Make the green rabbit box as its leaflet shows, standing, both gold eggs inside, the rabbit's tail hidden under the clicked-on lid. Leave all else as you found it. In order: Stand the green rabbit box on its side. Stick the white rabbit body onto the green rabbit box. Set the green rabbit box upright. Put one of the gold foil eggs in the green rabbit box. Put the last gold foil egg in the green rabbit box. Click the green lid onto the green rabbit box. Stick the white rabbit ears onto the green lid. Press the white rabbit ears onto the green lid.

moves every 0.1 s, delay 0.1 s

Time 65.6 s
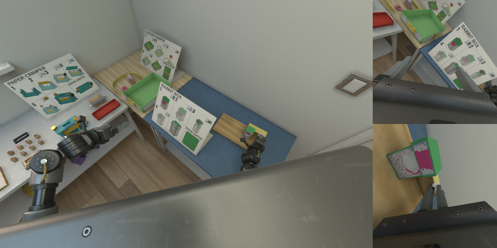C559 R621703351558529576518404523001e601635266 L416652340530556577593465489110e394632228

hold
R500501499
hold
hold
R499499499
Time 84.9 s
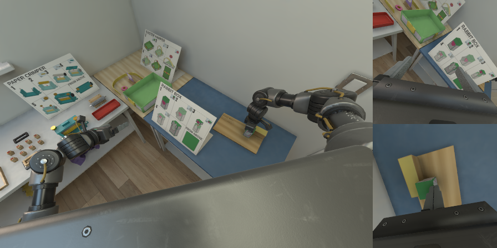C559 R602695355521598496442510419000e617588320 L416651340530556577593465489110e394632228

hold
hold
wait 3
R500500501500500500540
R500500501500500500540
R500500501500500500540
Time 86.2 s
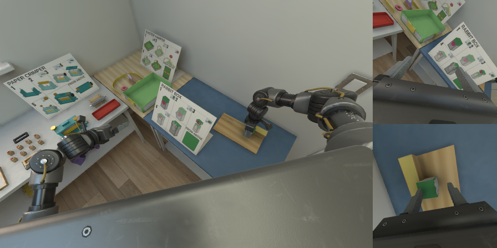C559 R602695355521598497442510419064e617588320 L416651340530556577593465489110e394632228

hold
R501500501
R503500503498500502500
R505500506496500503500
R507501509495500503500
R506501509496500503500
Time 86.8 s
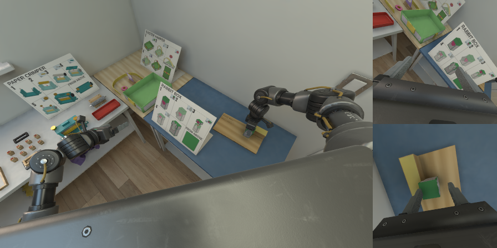C559 R604695358518598492441504419064e614588322 L416651340530556577593465489110e393632228

R504500507497500503500
R503499504498500502500
R501499501
hold
hold
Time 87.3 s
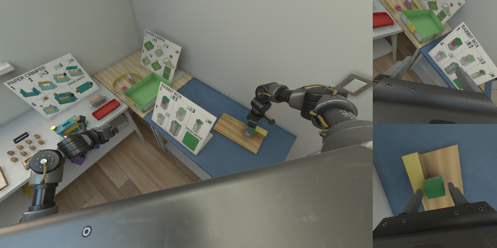C559 R605695360515598489441500419064e612588323 L416651340530556577593465489110e394632228

hold
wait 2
R501503500
R501506500
R500510500
R500512501500500500495
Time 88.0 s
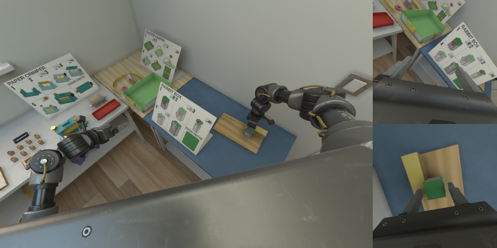C559 R606697360515598489441500419064e610590323 L416651340530556577593465489110e394632228

R501510501
R501507501
R500503500500499500495
R500501500500499500495
hold
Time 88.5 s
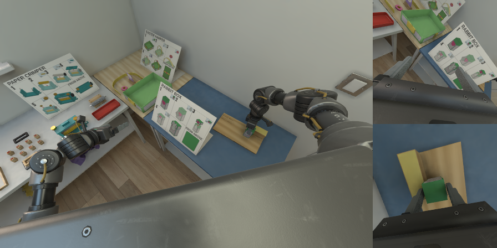C559 R606700360515598489442500418054e608592324 L416651340530556577593465489110e394632228

R500500500500500500495
hold
R500500500500500500495
hold
R500500500500500500495
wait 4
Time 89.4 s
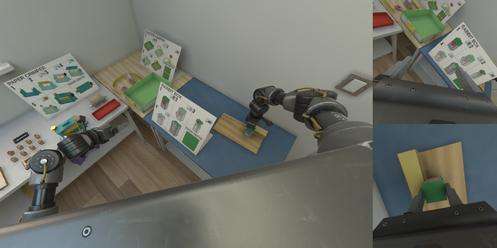C559 R606700360515598489442500418049e608592324 L416651340530556577593465489110e394632228

hold
hold
hold
hold
hold
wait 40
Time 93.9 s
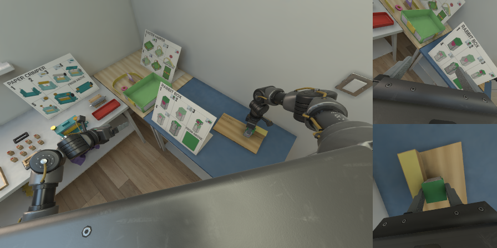C559 R606700360515598489442500418049e608592324 L416651340530556577593465489110e394632228

hold
hold
R500500499500500500515
hold
hold
R500500500
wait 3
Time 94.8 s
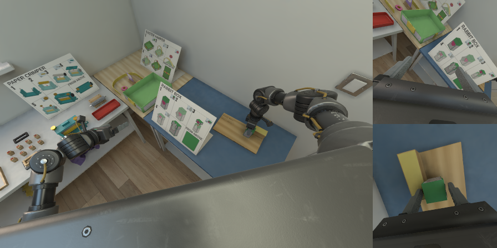C559 R606700360515598489442500418064e608592324 L416651340530556577593465489110e394632228

hold
R500494500
R500487499
R499477497502500499500
R496470492505500497500
R493471482511500495500
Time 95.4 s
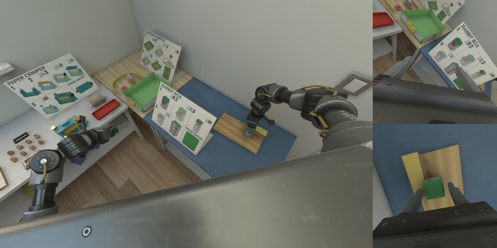C559 R605692358517598492442504418064e616587321 L416651340530556577593465489110e394632227

R490476473516500493500
R487482466520500493500
R486487463521500493500
R488492467517500494500
R491496477512500497500
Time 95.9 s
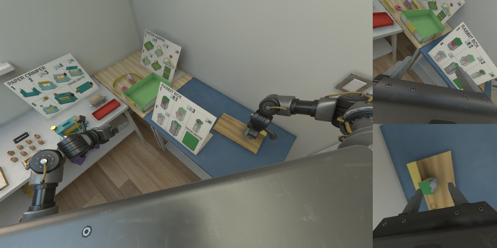C559 R599683343529593523445536425064e630585311 L416651340530556577593465489110e393632228

R496499488507500499500
R499500495
hold
hold
hold
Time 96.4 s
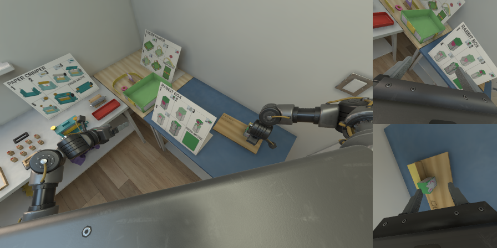C559 R598682339530591529445541427064e631585309 L416651340530556577593465489110e393632228

hold
hold
hold
hold
hold
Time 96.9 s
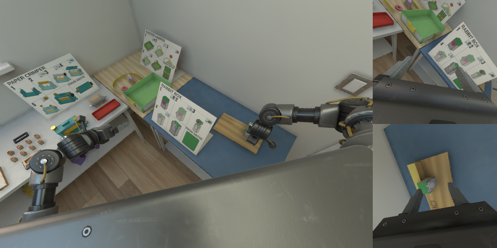C559 R598682339529591529445541427064e631585309 L416651340530556577593465489110e394632228

done
